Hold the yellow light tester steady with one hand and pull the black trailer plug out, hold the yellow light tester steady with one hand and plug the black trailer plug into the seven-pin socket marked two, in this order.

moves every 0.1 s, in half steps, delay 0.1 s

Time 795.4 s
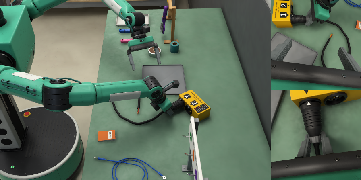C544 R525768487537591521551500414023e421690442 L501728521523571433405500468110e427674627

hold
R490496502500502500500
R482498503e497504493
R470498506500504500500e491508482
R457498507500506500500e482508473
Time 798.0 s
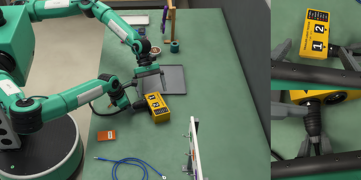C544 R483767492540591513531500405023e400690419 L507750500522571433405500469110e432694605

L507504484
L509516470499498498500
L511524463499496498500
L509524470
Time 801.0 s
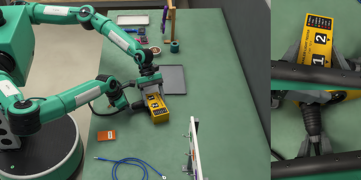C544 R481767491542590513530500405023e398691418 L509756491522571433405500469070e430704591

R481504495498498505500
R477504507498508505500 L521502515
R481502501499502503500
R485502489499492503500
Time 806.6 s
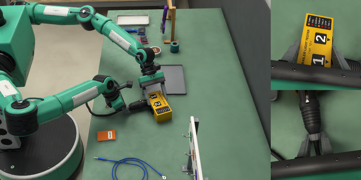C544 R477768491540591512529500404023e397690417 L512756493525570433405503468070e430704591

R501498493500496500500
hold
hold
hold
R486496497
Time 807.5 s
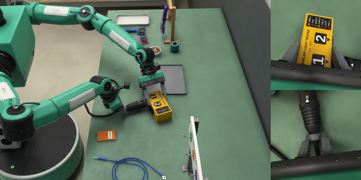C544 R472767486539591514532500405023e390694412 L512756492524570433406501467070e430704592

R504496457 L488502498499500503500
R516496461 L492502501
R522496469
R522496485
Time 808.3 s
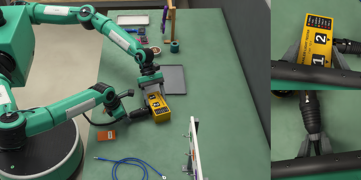C544 R478767477538591514533501405023e388696410 L511756492524570433406500467070e430704592

hold
R503498501
R508498503
R508498503497500499500
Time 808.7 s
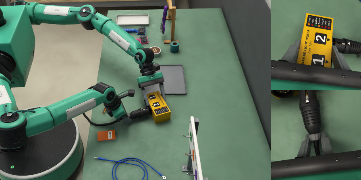C544 R479767477538591514532501405023e389696411 L511756492524570433406500467070e430704592

R506498504
R504496505502500499500
R504496505504500500500
R505498502499500498500
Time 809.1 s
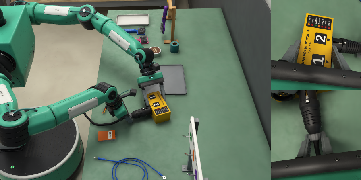C544 R481767478538591514532501405023e390696411 L511756492524570433406500467070e430704592

R508498503494500496500
R506496504497500499500
R504496505
R502498504503500501500
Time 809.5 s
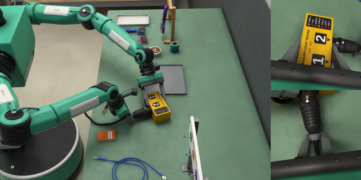C544 R482767478539591513532499405023e392695412 L511756492524570433406500467070e430704593

hold
R498496501
hold
R501496502 L494502500
R508498503499500498500 L491502499501502502500
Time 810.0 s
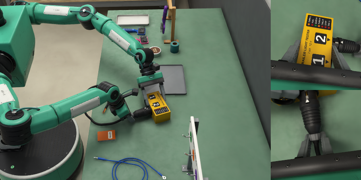C544 R482767478538591514532500405023e392695413 L511756492524570433406500467070e430704593

R514498507e519490514 L486502497500504504500
R514496514499506498500e522488517 L479502496
R516494517499508498500 L474502493499506507500
R517494504499496498500 L473502492
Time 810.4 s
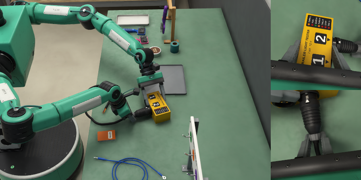C544 R484767479539591512530500405023e395694415 L511756492524570433406500466070e430703594

R520494490500486496500
R513494499500498496500
R507494517500514496500
R510494509501504497500
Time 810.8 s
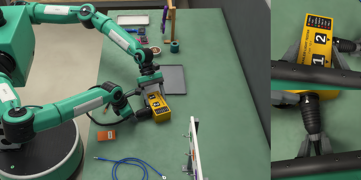C544 R485767479539591512530500405023e395694415 L511756492524570433406500466070e430703594

R515494494501488497500
R513494501501498497500
R507496517500512496500
R510494509500502496500
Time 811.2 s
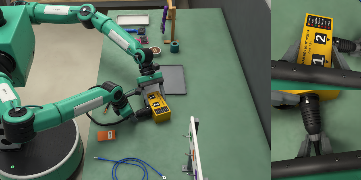C544 R485767479538591513532500405023e395694415 L511756492524570433406500466070e430703594

R515494494501488497500
R513494501501498497500
R507496517500514496500e519488516
R510494509500504496500
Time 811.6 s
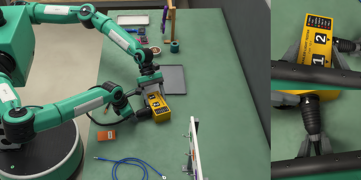C544 R485767479539591512530500405023e395694415 L511756492524570433406500466070e430703594

R515494494499488498500
R513494501501498497500
R507496517500514496500
R510494509500504496500
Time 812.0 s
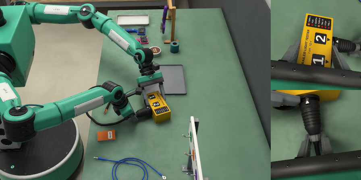C544 R486767479539591513532500405023e395693415 L511756492524570433406500466070e430703594

R515494494501488497500
R513494501501498497500
R507494517500512496500
R510494509499502498500
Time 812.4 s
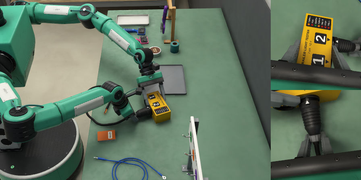C544 R486767479539591513532500405023e395694415 L511756492524570433406500466070e430703594

R515494494499488498500
R513496501500498496500
R508496514500514496500
R510494509501504497500
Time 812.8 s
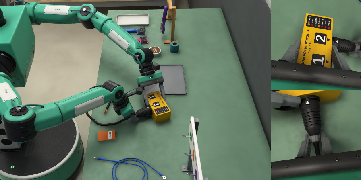C544 R486767480539591512530500405023e396694415 L511756492524570433406500466070e430703594

R515494494501488497500e506500504
R512494502500498496500
R506494515500514496500
R510494509501504497500
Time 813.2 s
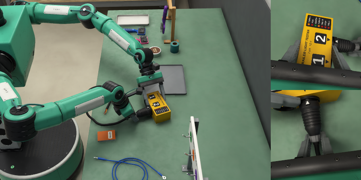C544 R486767480539591512530500405023e396693415 L511756492524570433406500467070e430703594

R517494493501488497500
R513494501500498496500
R508494514500512496500
R510494509499504498500
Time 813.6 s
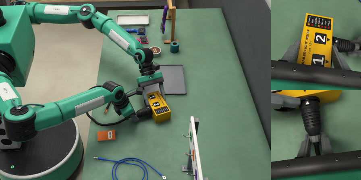C544 R486767480539591512530500405023e396693415 L511756492524570433406500466070e430703594

R515494494499488498500
R512494502500498496500
R508496514500514496500
R510494509501504497500
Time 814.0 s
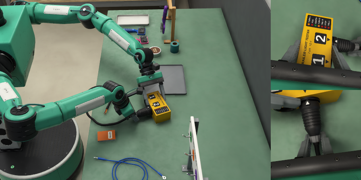C544 R486767480539591512530500405023e396693416 L511756492524570433406500466070e430703594

R515494494501488497500e503498503
R513494501500498496500
R508494514500512496500
R510494509499504498500
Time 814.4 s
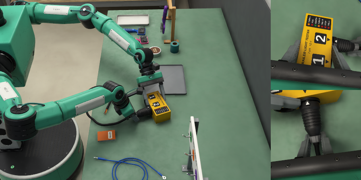C544 R487767480539591513532500405023e396692416 L511756492524570433406500466070e430703594

R515494494499488498500
R512496502500498496500
R506496515500514496500
R510494509501504497500
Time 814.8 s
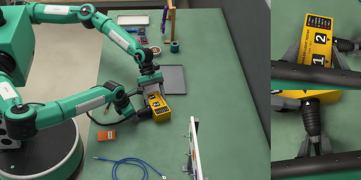C544 R487767480539591513532500405023e396693416 L511756492524570433406500466070e430703594

R517494493501488497500
R513494501501498497500
R507494517500514496500
R508494514498510496500
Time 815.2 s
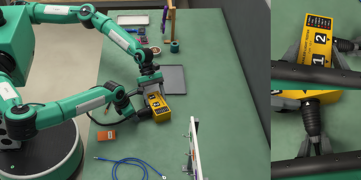C544 R487767480539591512530500405023e396693416 L511756492524570433406500467070e430703594

R512494504499496498500
R513494499501494497500
hold
hold
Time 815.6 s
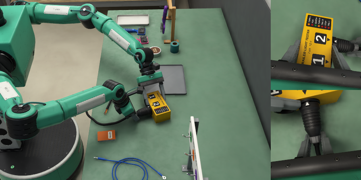C544 R487767480538591513532500405023e396693416 L511756492524570433406500466070e430703594

hold
R508494503 L477502492500508504500
R505496502 L482502492
R503496501 L489504494501506502500
R499498503 L493502499502502499500
R496498502 L498502501
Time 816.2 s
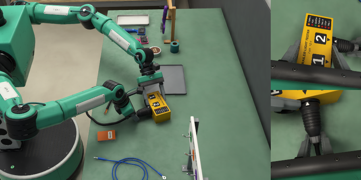C544 R487767480539591513532500405023e396693416 L511756492524570433406500466070e430703593

R494498500 L503504503501500497500
L503502503501498497500
hold
hold
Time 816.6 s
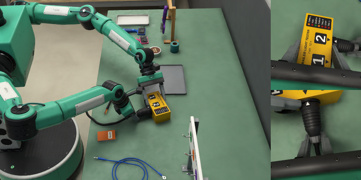C544 R487767480540591513532500405023e396693415 L511756492523571433406500467070e430704592

R496498502 L501498502
R498498501 L496496502500500500529
L496494500
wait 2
Le494498491
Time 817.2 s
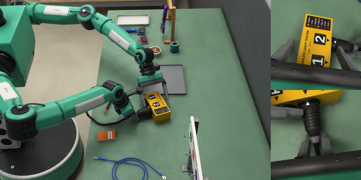C544 R487767480540591513532500405023e396693415 L510756492523571433406500467099e430704592

L496490510
L492480516
L489466531
R499498503 L484448539
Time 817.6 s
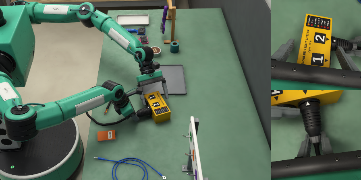C544 R487767480540591513532500405023e396693415 L510754494523571433406500467099e430698597

R505498502 L484428541
R515498500e516494513 L488416533
R532498498500498500500 L490420523
R548498496500496500500 L492430518
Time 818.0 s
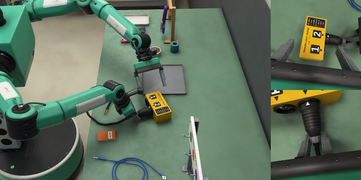C544 R491767479539591513533500406023e398692417 L507736502524571433406500467099e430685606

R562498494500496500500 L494450511
R569498494499496498500 L497468508
R572496492499494498500 L498484505
R574496491499492498500
